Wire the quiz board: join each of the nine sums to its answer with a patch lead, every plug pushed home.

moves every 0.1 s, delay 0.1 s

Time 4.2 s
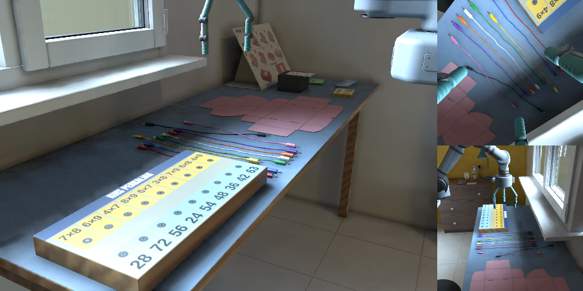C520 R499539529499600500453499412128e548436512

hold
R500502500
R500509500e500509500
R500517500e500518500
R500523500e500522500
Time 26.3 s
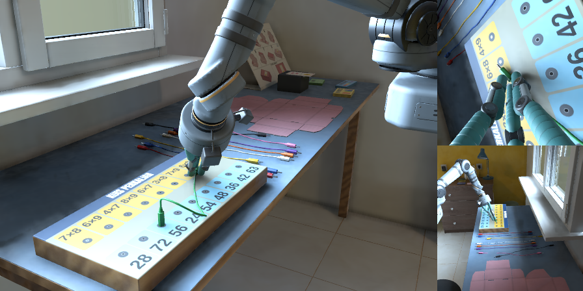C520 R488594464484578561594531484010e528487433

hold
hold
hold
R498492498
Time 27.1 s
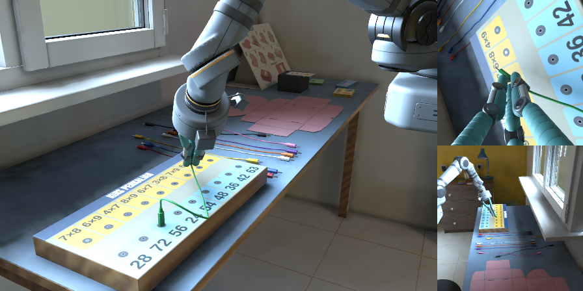C520 R485585459485583554593530481007e531482434

R476481465465505498500
R474489465462505499500
R473494464461505500500
R474497463461505500500
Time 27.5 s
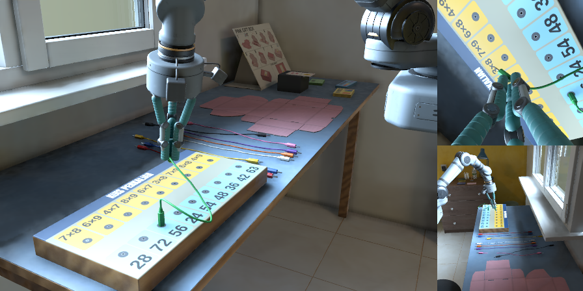C520 R474577444489599510591514462007e531473448

R474499463461505500500
R473500462460505500500e478523537
R472501461459506501500e476533533
R469502457460506501500
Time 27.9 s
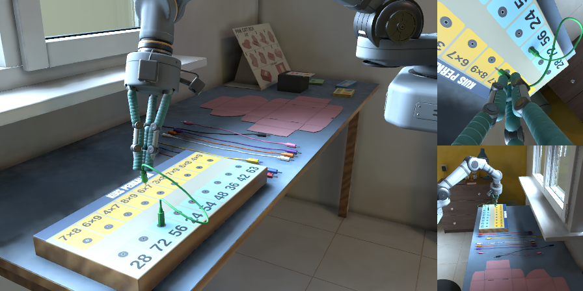C520 R464577428490590457588488454007e523479464

R466504456464506501500
R468509457476504501500
R472514460487503501500
R482515471
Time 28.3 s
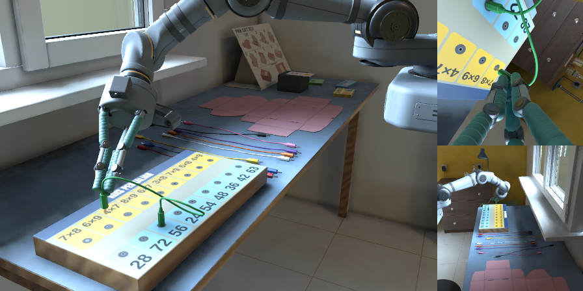C520 R451580409487564424585468458007e513502470

R491514486
R496508496499501501500
R499504499
hold
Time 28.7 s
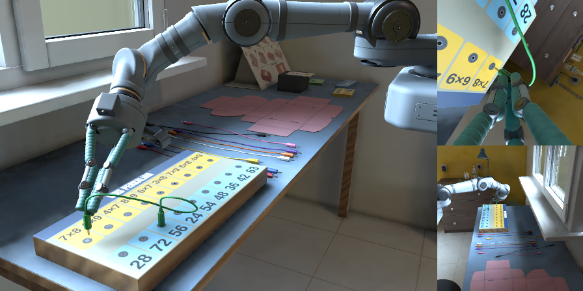C520 R447584403485561423585468458007e512515467

hold
R500502501
R499503501
R498504500
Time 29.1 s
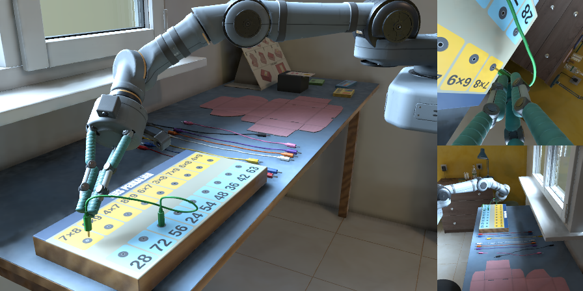C520 R447585403485562423585468458007e512516467

R498504498
R499504498
R499503498
R499505499
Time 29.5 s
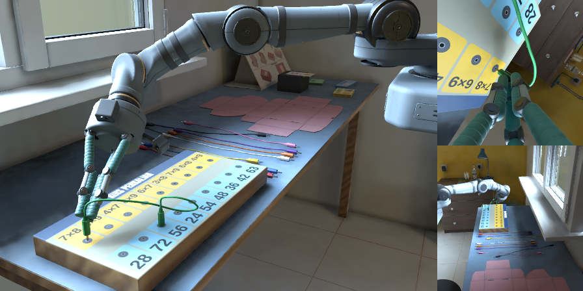C520 R446587403485562423585468458007e512519467

R500507500
R500506500501500500500
hold
R500503500
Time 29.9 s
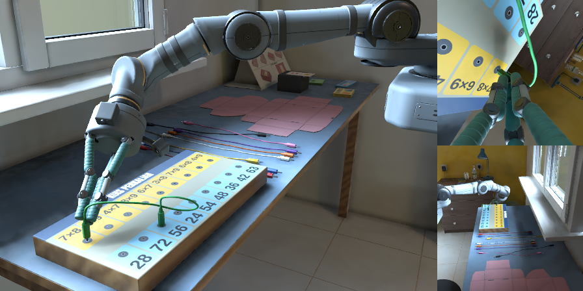C520 R446588403485562423585468458007e512522467

hold
R500503500
R500507500
R500511501501500499500
R500515501
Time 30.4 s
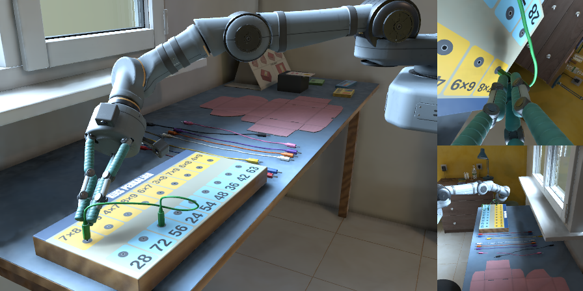C520 R446589403485562423585468458007e512522467

R501519501502500499500e504530498
R501518501e503520498
R502519502504500499500e501503497
R503519502e499498497
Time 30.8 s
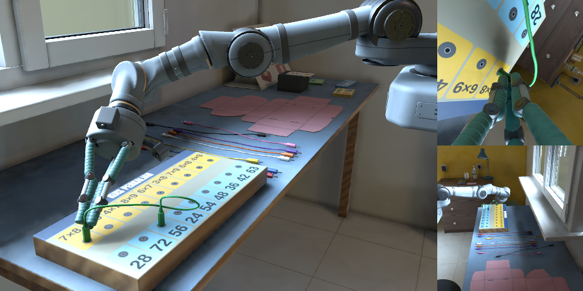C520 R446590403485560422585467459007e513531467

Re499499498
hold
hold
R501510500503500499500
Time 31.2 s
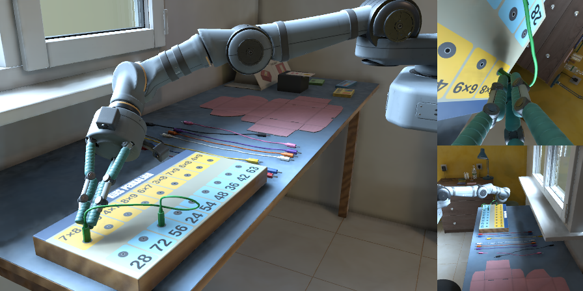C520 R446590403485560422585467459007e513529467

R500502500502500499517
R500500500
R500499500502500500500
hold
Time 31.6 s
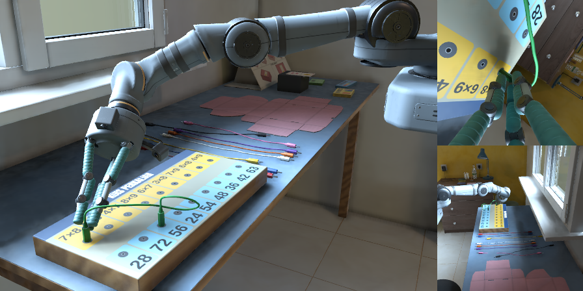C520 R446590403485561422585467458016e512525467

hold
R500501500
R500500501
R502494507
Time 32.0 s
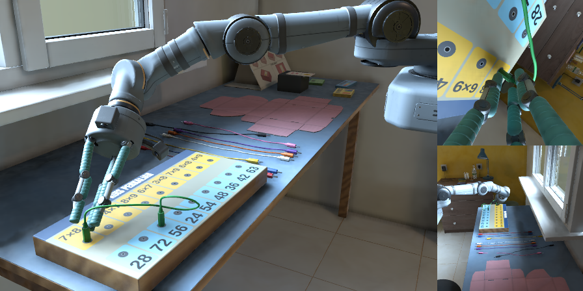C520 R446590403485562423585468458024e512524466

R503486514501500500500
R504472519506500499500
R506460519513500497500
R506454514521500496500
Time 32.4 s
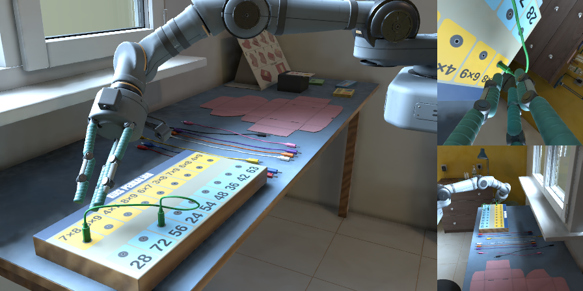C520 R447581409485566427584470456024e512512469

R506454509526500495500
R508458510527501497500
R511464517526502499500
R516475521520502501500e519464480
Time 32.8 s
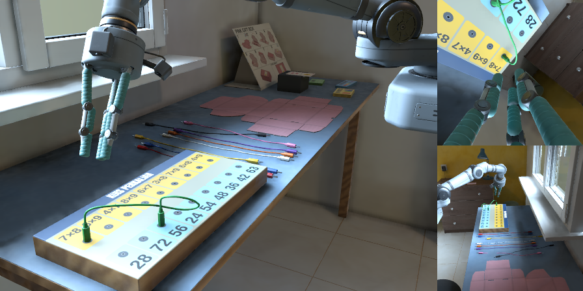C520 R450562414488588455583484447024e516494461

R519486524515502502500e524457486
R523494526515502503500e528457489
R529501533521503504500
R535507540525505504500
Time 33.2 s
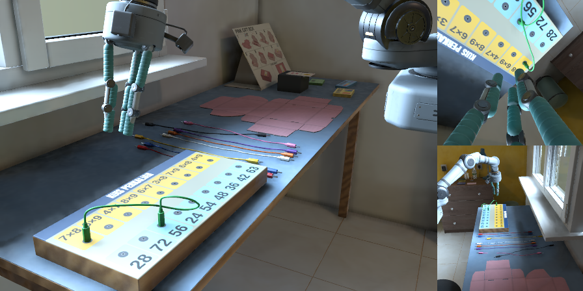C520 R459557426482596478581502442024e527477455

R539510544525505503500
R539512546522505500500
R539513548516505495500
R539513549509504491500
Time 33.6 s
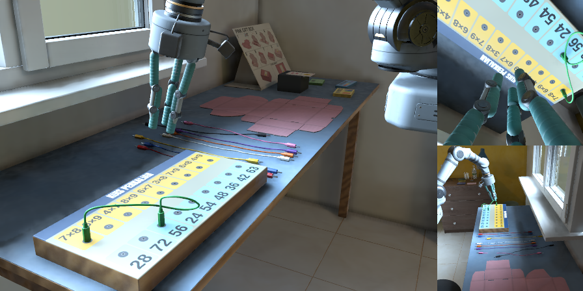C520 R476561445479597511577523441024e541463449

R539514551501503486500
R539514552494501482500
R537514550487499477500
R537515548482497474500
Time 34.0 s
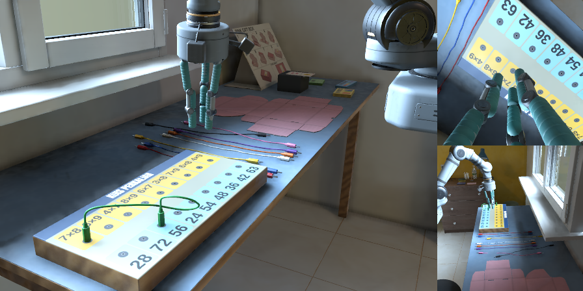C520 R493567467500600510579506439024e542460460

R536518547478495472500
R536522545476495472500
R536528541478495476500
R535533536482495481500
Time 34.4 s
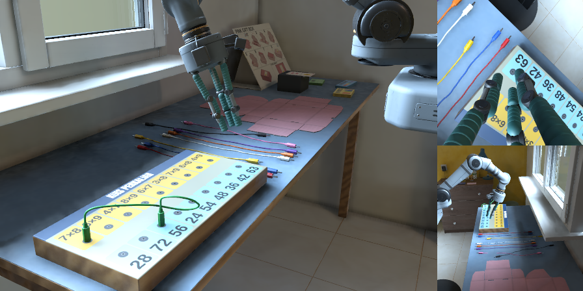C520 R508575487540589481575456451024e528472488

R531538525488496488500
R524538515494498494500
R515529505498499498500
R507517501
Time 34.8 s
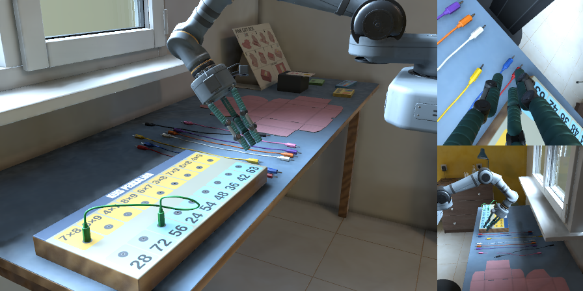C520 R520591497556577470568437463024e520491506

R502508500
R500502500
hold
hold
